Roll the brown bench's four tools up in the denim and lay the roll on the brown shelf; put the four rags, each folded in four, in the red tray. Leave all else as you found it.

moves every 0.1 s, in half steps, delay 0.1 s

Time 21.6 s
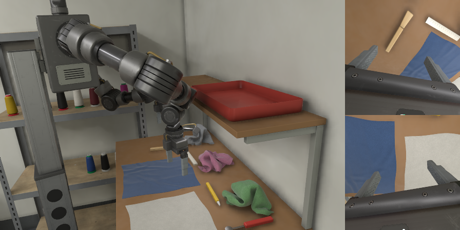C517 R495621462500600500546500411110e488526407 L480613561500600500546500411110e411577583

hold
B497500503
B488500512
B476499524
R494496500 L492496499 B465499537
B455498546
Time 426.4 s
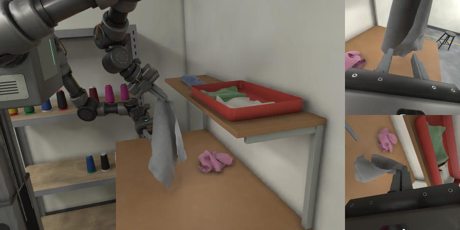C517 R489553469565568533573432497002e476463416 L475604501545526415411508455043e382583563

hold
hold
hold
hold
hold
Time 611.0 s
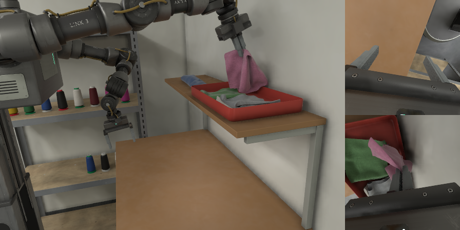C517 R562521481538592509590461520003e475481440 L430620526514599503403514479106e437525577

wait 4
Re504520500
Re508542505
Re506550506
Re501544508
Re499536512
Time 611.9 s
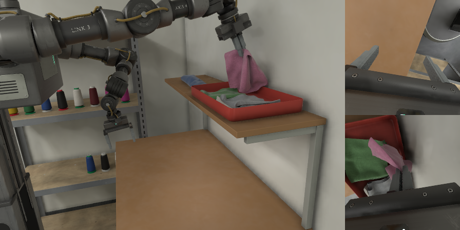C517 R562521481538592509590461519003e476488440 L430620526514599503403514479106e437525577

R498500502498500500500
Re493518515
R498502500
R496512500500502498500
R496516498498502496500
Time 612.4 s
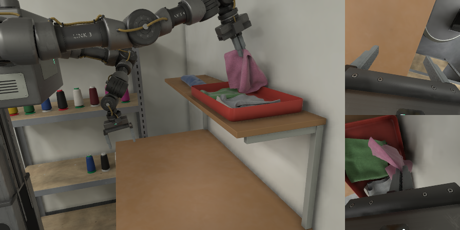C517 R562521481538592509590461520003e475494443 L430620526514599503403514479106e436525577

R490518497498500496500
R480512494500500496500
R470510494502500494500
R467506491
R465508491500500496500
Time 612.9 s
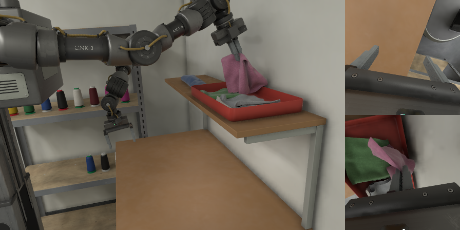C517 R558525480542590509588457519003e474510442 L430620526514599503403514479106e436525577

R466508493500500496500
R468512494500500494500
R470510494500500494500
R470512494500500496500
R470512496500500496500
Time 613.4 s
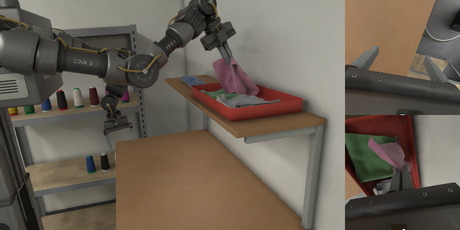C517 R550527478547588510586452519003e471525441 L430620526514599503403514479106e436525577

R472514496502500494500
R472516494502500494500
R474518494500500496500
R474520494500500496500
R476522494500500496500
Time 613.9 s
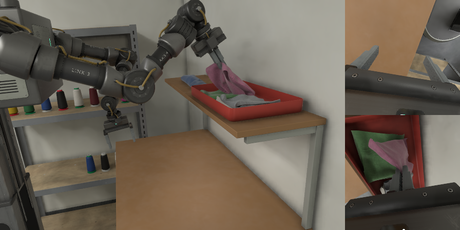C517 R542531477551586511584448518003e467536439 L430620526514599503403514479106e436525577

R478524494500500496500
R482526497500500496500
R484526497500500496500
R488520499
R492512499502500498500e497516488
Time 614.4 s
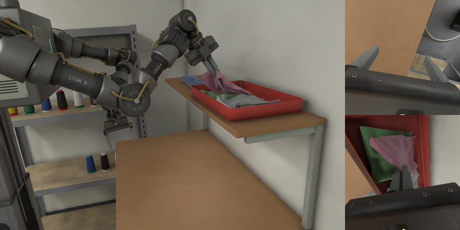C517 R537537476554583511581445518003e463545436 L430620526514599503403514479106e436525577

hold
hold
R500500500
hold
hold
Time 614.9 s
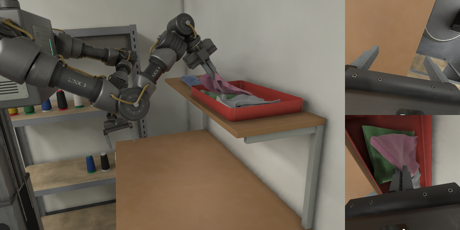C517 R536539476555583512581444518003e462547434 L430620526514599503403514479106e437525577

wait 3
R504488500
R508478501500500502500
R512468503
R516462503500500502500
R520458504500500502500
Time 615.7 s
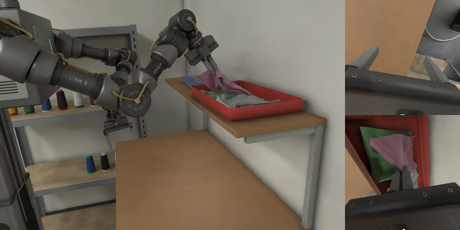C517 R538535476554583512581445518003e464544436 L430620526514599503403514479106e437525577

R522460504
R526462506500500502500
R529464508
R531466508
R531468508500500500500
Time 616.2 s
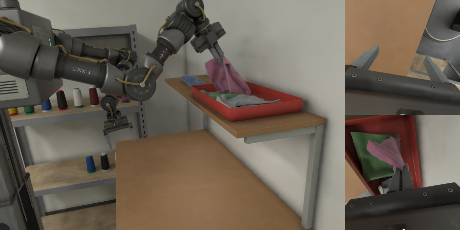C517 R544525478552584511582446518003e469532439 L430620526514599503403514479106e437525577

R533470509500500502500
R535474509
R537478511500500502500
R539480511498500504500
R541482511
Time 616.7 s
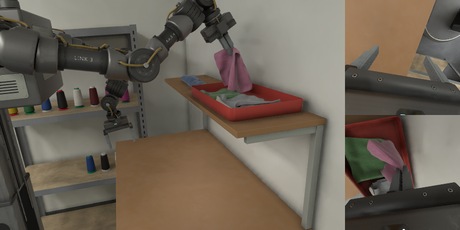C517 R553518480551585511583448518003e473519441 L430620526514599503403514479106e437525577

R543486511500500502500
R543494511
R541500509
R534506507
R524506504
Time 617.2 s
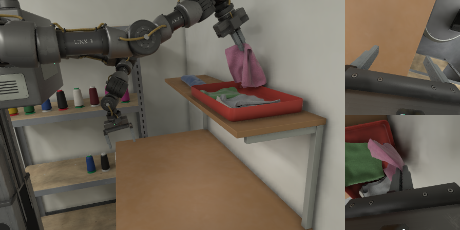C517 R563516483549587510585450519003e475499443 L430620526514599503403514479106e437525577

R512504503
hold
hold
hold
hold
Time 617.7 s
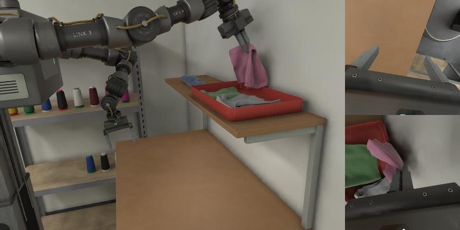C517 R567517484549587510585450518003e474492444 L430620526514599503403514479106e437525577

hold
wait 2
R500508500
R502516500
R502526500
R500532498
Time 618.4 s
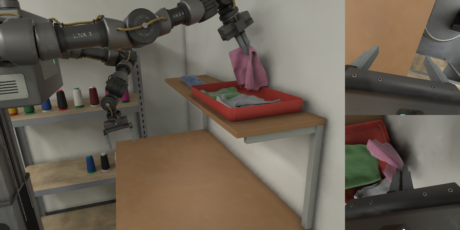C517 R567519484549586510585450518003e474494444 L430620526514599503403514479106e437525577

R494532498
R486524497
R474516494
R467508491
R463506491
